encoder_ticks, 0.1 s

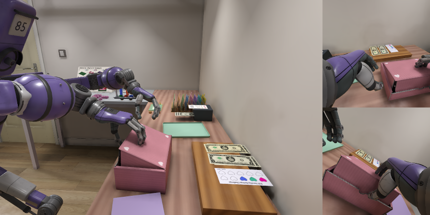R joints 147 26 -106 109 47 -76 96, 620 -20 895, 33 -1 -94, 94 -3 33, 62, tips 15 10 125, 21 87 125, 4 88 125, -13 85 122. L joints 131 57 -84 99 81 -51 62, 642 159 922, 8 -54 -84, -100 -9 -4, 44, tips 15 -17 124, 21 -75 125, 4 -76 125, -12 -77 122. Torso joints 241. Base. Camera 773 -531 1170, -10 95 -29, 100 10 0
3720,2340,841,3293,2578,1183,3136,62,15,10,125,21,87,125,4,88,125,-13,85,122,3544,2695,1097,3176,2969,1465,2754,44,15,-17,124,21,-75,125,4,-76,125,-12,-77,122,241,0,0,2048

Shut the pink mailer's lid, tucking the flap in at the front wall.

3728,2336,867,3233,2707,1202,3050,64,15,9,125,21,87,125,4,87,125,-13,85,122,3574,2776,1104,3254,2938,1462,2774,38,15,-20,124,21,-73,125,4,-72,125,-13,-73,122,240,0,0,2048
